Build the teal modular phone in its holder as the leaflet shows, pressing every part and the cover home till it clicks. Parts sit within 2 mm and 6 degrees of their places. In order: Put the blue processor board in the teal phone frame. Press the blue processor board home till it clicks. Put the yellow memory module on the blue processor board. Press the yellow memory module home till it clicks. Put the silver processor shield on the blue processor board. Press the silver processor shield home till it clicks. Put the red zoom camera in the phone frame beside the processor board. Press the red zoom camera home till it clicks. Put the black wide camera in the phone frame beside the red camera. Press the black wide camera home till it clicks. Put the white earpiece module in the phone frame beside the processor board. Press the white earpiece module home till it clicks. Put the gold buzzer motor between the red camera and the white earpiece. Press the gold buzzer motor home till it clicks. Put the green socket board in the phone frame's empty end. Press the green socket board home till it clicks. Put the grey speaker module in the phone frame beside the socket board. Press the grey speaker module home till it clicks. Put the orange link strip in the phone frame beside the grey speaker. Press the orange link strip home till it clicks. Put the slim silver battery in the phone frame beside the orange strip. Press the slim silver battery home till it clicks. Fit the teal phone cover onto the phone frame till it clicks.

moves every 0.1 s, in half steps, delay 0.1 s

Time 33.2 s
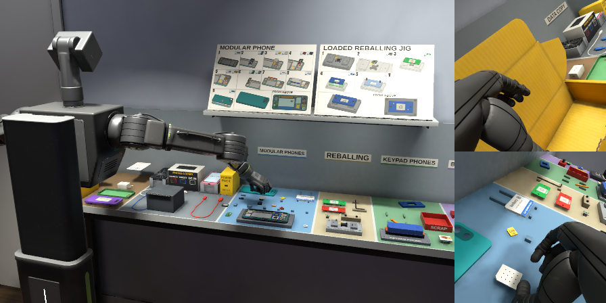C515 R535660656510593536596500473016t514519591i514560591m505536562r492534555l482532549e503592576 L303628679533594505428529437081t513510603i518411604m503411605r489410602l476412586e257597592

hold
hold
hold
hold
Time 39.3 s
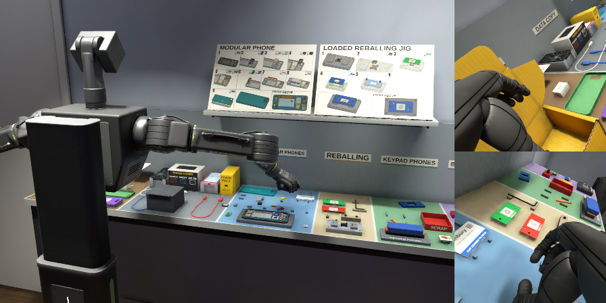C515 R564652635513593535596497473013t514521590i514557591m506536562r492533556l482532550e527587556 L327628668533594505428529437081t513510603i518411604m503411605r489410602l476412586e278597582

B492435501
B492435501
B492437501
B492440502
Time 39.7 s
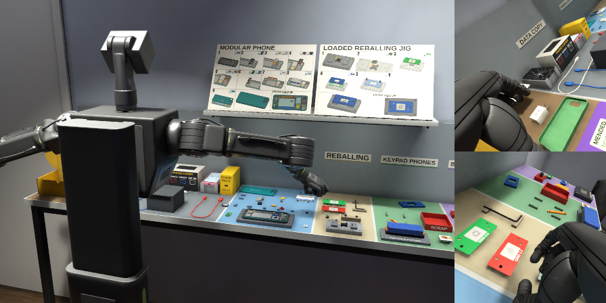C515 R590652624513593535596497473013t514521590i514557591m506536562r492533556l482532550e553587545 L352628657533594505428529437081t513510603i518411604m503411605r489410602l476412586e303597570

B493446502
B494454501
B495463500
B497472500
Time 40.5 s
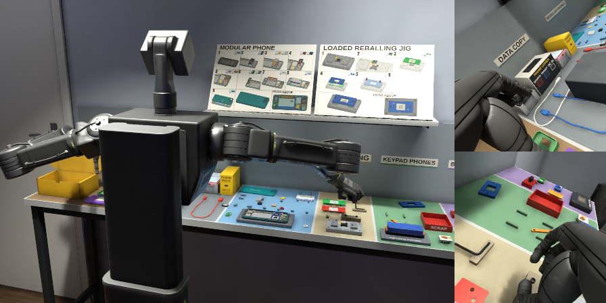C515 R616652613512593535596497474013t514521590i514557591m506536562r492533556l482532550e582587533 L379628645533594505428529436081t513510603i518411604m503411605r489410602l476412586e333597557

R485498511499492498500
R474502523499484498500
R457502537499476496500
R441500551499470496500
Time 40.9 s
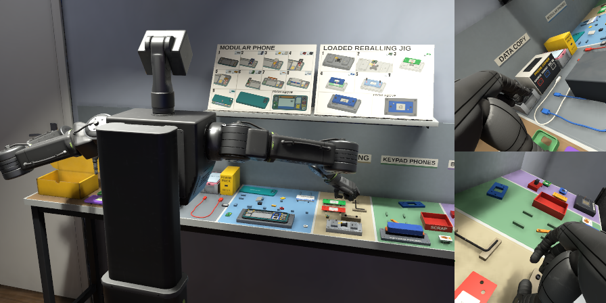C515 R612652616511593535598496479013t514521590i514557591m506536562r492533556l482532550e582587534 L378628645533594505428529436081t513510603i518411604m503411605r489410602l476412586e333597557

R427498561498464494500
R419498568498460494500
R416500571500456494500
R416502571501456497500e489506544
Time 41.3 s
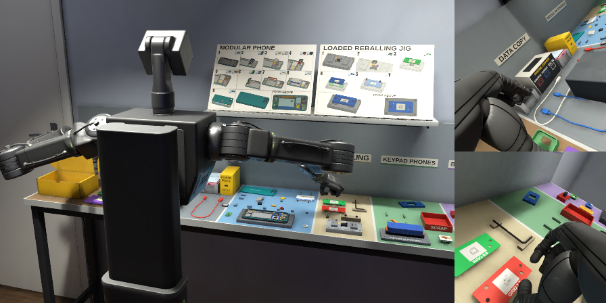C515 R599652627507593536600492502013t514521590i514557591m506536562r492533556l482532550e581589539 L378629645533594505428529436081t513510603i518411604m503411605r489410602l476412586e333597557

R418502571502454499500
R418502571501454502500
R420502570499454504500
R422502570500456506500
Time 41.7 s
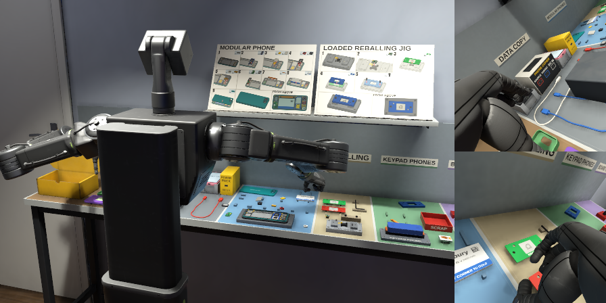C515 R584653641497593537595492529013t514521590i514557591m506536562r492533556l482532550e579590546 L378628645533594505428529436081t513510603i518411604m503411605r489410602l476412586e333597557

R425504567498456507500
R429508565499458509500
R433514560499460509500e478504547
R440520553498466507500
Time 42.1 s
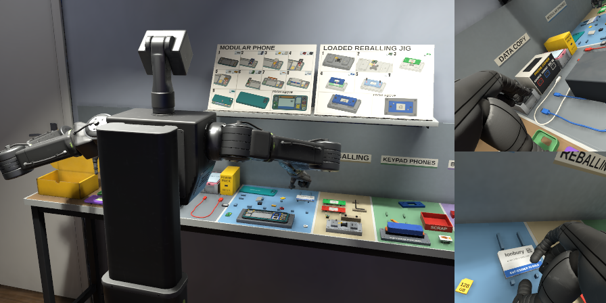C515 R570654653483593532584497554013t514521590i514557591m506536562r492533556l482532550e576592554 L378629645533594505428529436081t513510603i518411604m503411605r489410602l476412586e333597557

R456528540497476505500
R470534524499486503500
R487528511
hold
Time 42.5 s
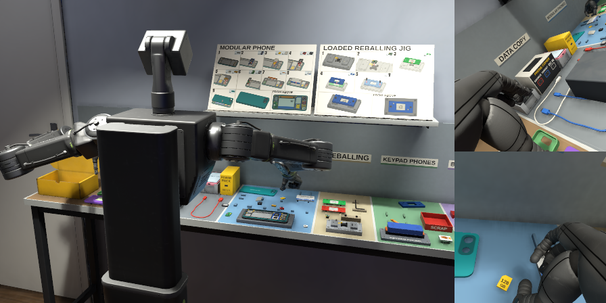C515 R562660660476593528576500565013t514521590i514557591m506536562r492533556l482532550e571594562 L378629645533594505428529436081t513510603i518411604m503411605r489410602l476412586e333597557

R499502498
hold
hold
R494512506
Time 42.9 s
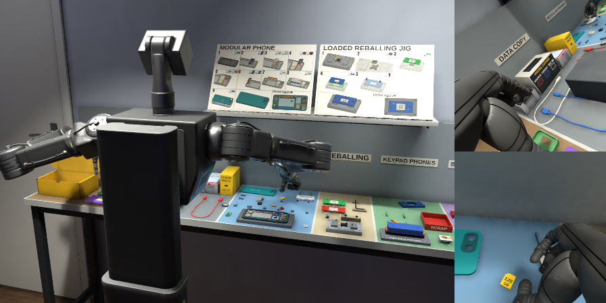C515 R562661660476593528576500565013t514521590i514557591m506536562r492533556l482532550e571595562 L378629645533594505428529436081t513510603i518411604m503411605r489410602l476412586e333597556

R487526517
R480538521
R482544521
R487542513
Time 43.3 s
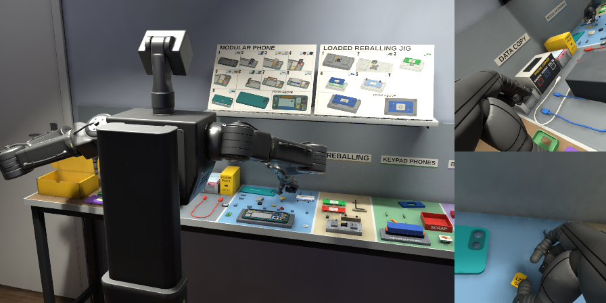C515 R560666663476593528576500565013t514521590i514557591m506536562r492533556l482532550e568598565 L378629645533594505428529436081t513510603i518411604m503411605r489410602l476412586e333597557

R495534504
R499520498
hold
hold
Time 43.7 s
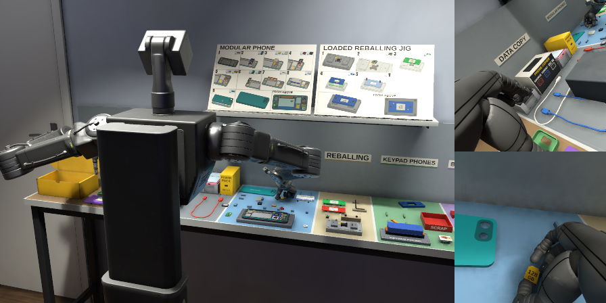C515 R558671664476593528576500565013t514521590i514557591m506536562r492533556l482532550e564601568 L378629645533594505428529436081t513510603i518411604m503411605r489410602l476412586e333597557

hold
Rt501502500i500497500
R502498499t501505500i500495500
hold
Ri500495500
Ri501495500
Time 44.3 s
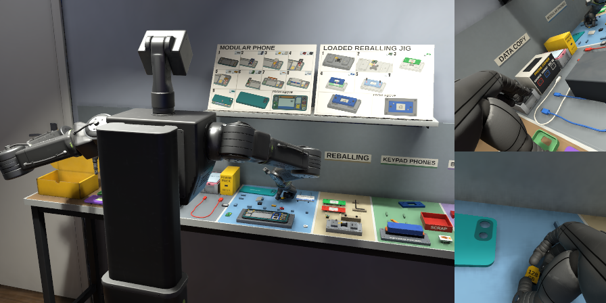C515 R559671665476593528576500565008t515525590i515554592m506536562r492533556l482532550e564602568 L378629645533594505428529436081t513510603i518411604m503411605r489410602l476412586e333597557

Rt500498500i500499500
Rt500501499i501497498m500500499r500500498l501501499
Rt500504498i501496497m500500497l501500498
Rt500506497i501494497r500500497
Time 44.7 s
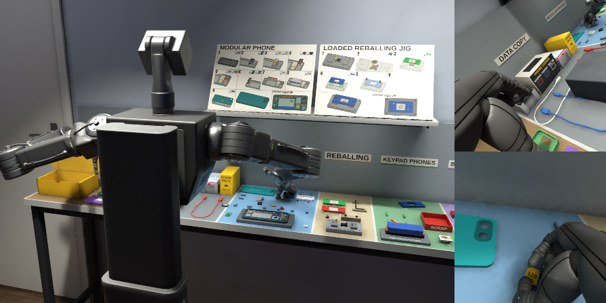C515 R559671665476593528576500565008t515524590i515552592m506536562r492533556l482532550e564602568 L378629645533594505428529436081t513510603i518411604m503411605r489410602l476412586e333597557

Rm500500497l501500498
Rm500500497r500500498l501500498
Rr500500498
Rm500500497r500500498l500500498
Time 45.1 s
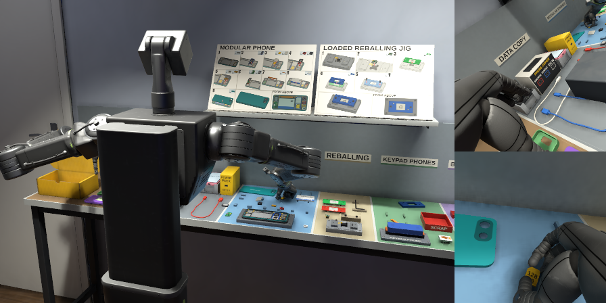C515 R559671665476593528576500565007t515525590i515552592m506536558r492533553l483533547e564602568 L378629645533594505428529436081t513510603i518411604m503411605r489410602l476412586e333597557

hold
R501496497m500500497r500500498l500500498
R501484496
R499470492r500500498l500501498e513480496
R495454478502496499500
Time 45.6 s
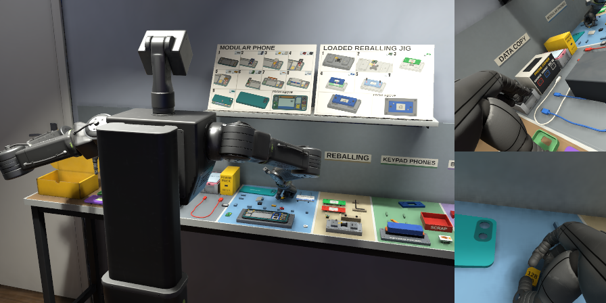C515 R559671665476593528576500565007t515525590i515552592m506536554r492533550l483533545e565601568 L378629645533594505428529436081t513510603i518411604m503411605r489410602l476412586e333597557

R491448461501492497500m500501499r499501498
R484452432504484494500
R479462408506476492500
R471476385508470491500
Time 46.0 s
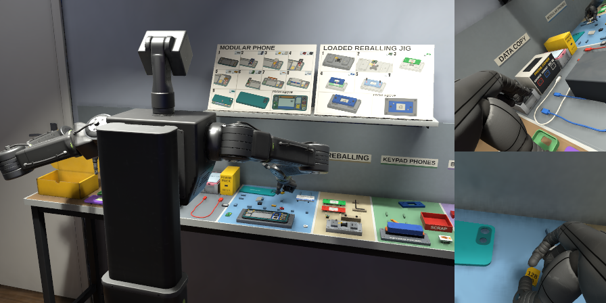C515 R557663659477593528573497568008t515525590i515552592m506537553r492534548l482534544e571596561 L378629645533594505428529436081t513510603i518411604m503411605r489410602l476412586e333598557

R470484375508466491500e546476397
R468492369504464494500r500501499l500501499e539472395
R468494369500462500500e532466397
R468498369495462504500
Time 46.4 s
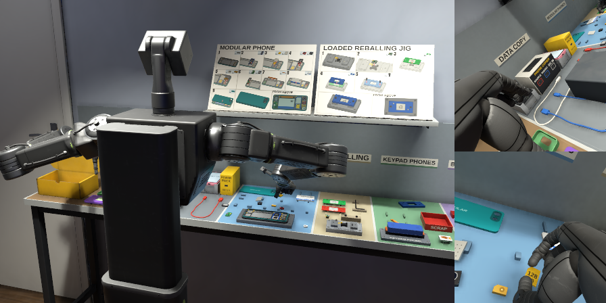C515 R552659638477593529558490581008t515525590i515552592m506537553r491534548l482534543e579593543 L378628645533594505428529436081t513510603i518411604m503411605r489410602l476412586e333597557

R470498375492462507500
R473502385488464508500
R475506399488468508500r500501500
R480516420490476508500
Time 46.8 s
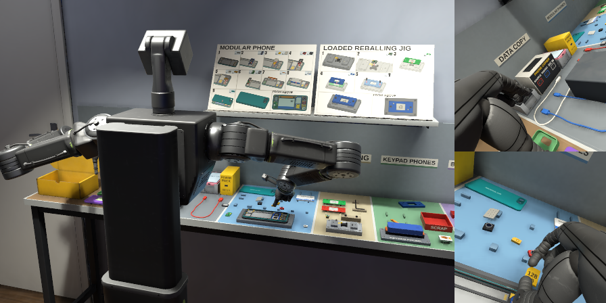C515 R546658616469593519539494592008t515525590i515552592m506537553r492535547l482535543e583587526 L378628645533594505428529436081t513510603i518411604m503411605r489410602l476412586e333597557

R485522442494482506500
R493520465
R496510482
hold
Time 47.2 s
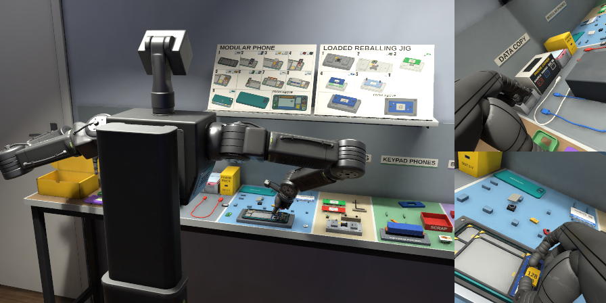C515 R543662604464593511528499596008t515525590i515552592m506537553r492536547l482535543e583584519 L378628645533594505428529436081t513510603i518411604m503411605r489410602l476412586e333597557

hold
hold
R499506498
R502512499
R502516499
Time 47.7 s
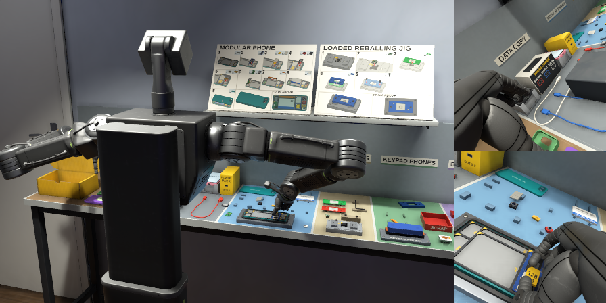C515 R543662604464593510527500596008t515525590i515552592m506537553r492536547l482535543e583584519 L378628645533594505428529436081t513510603i518411604m503411605r489410602l476412586e333597557

R502516499
R501512497
R499510498
hold
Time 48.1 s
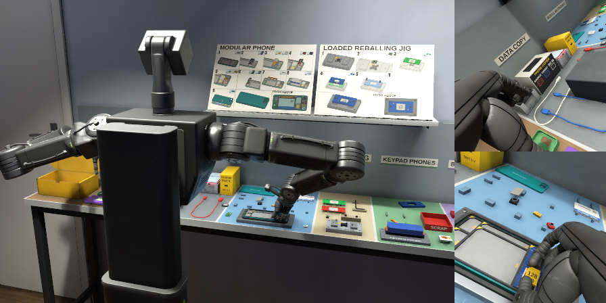C515 R543665604464593510527500596008t515525590i515552592m506537553r492536547l482535543e583586520 L378628645533594505428529436081t513510603i518411604m503411605r489410602l476412586e333597557

hold
hold
Rt500504498i501495498
Rt500501499i500498499
Rt500499500i500501500
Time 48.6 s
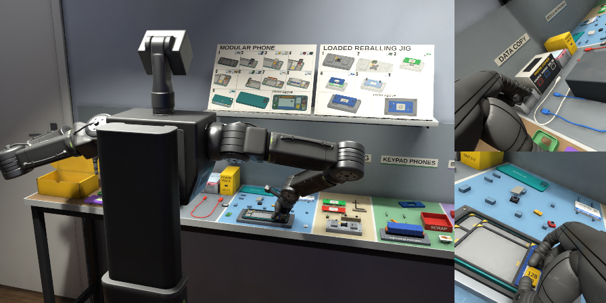C515 R543666604464593510527500596008t515525590i515552592m506537553r492536547l482535543e583586521 L378628645533594505428529436081t513510603i518411604m503411605r489410602l476412586e333597557

Rt500498500i500502500
Rt500497500i500503500
Ri500504500m500499503r500500501l500500501
Rt500499500m500500505r500499503l500499503
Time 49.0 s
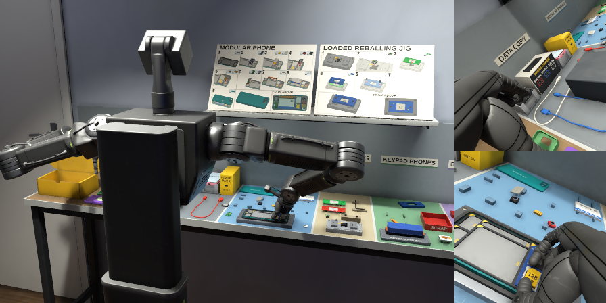C515 R543666604464593510527500596011t515522590i515554592m506537553r492536547l482535543e583586521 L378629645533594505428529436081t513510603i518411604m503411605r489410602l476412586e333597557

Rm500500505
Rm500500504l500500501
Rr500500502l500500501
Rl500500501
hold
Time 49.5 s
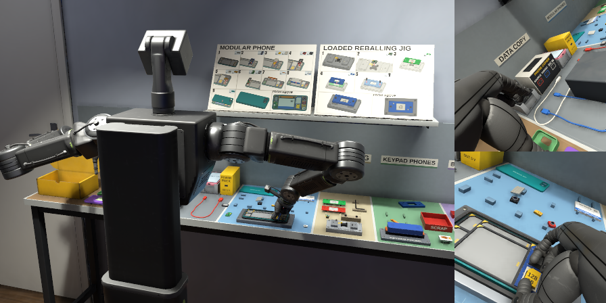C515 R543666604464593510527500596012t515522590i515556592m506537559r492535551l482534545e583586521 L378628645533594505428529436081t513510603i518411604m503411605r489410602l476412586e333597557

Rr500500502l500500501
hold
R501498497t499497500i499503500l500500501
R501492497t499492500i499509500m500500502r500500502l500500501
R499486498t498487502i498514501l500500501
R499480498t498484506i498515505m500500502l500500501
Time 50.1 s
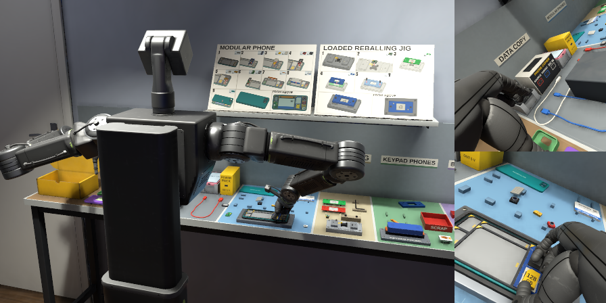C515 R544665604464593510527500596019t514518590i514562592m506537560r492534553l481534547e583586520 L378628645533594505428529436081t513510603i518411604m503411605r489410602l476412586e333597557

R499478496m500500502r500499502l501499503
R499480490496498501500t500494504i500505504
R498484482494498502500
R496490474490496503500
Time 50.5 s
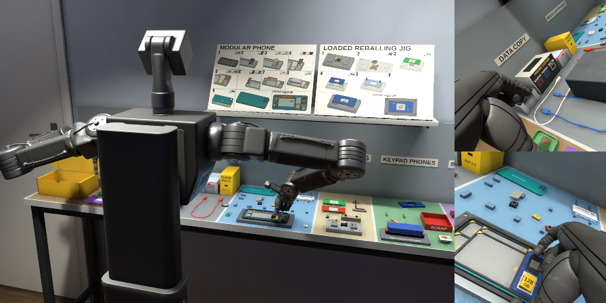C515 R543662603464593509527501596039t512504596i512574597m506537562r492534556l482533550e583584519 L378628645533594505428529436081t513510603i518411604m503411605r489410602l476412586e333597557

R494494468490496503500
R493498466489494504500
R493500471490494503500
R494502477492496502500
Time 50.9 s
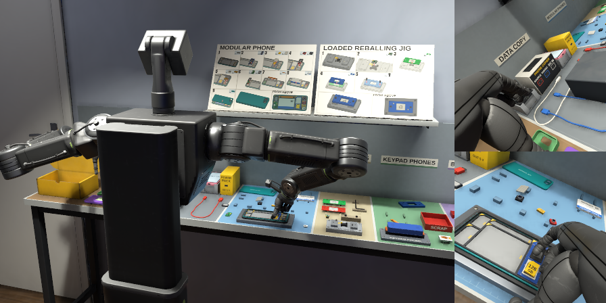C515 R542661598462592502524508597039t513504597i513574597m506537562r492533556l482533550e583582516 L378628645533594505428529436081t513510603i518411604m503411605r489410602l476412586e333597557

R496506482494498502500
hold
R500502494
hold
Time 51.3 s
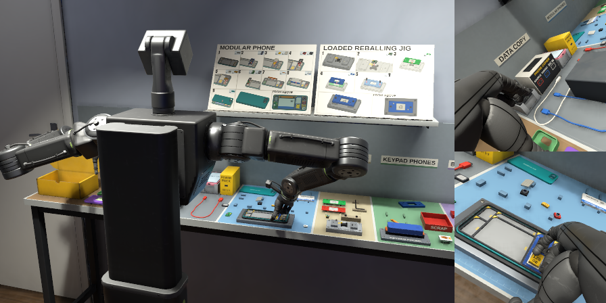C515 R542662595461592499523511597039t513504597i513574597m506537562r492533556l482533550e583582515 L378628645533594505428529436081t513510603i518411604m503411605r489410602l476412586e333597557

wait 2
R503504497
R504508494
R504512494
R501512496
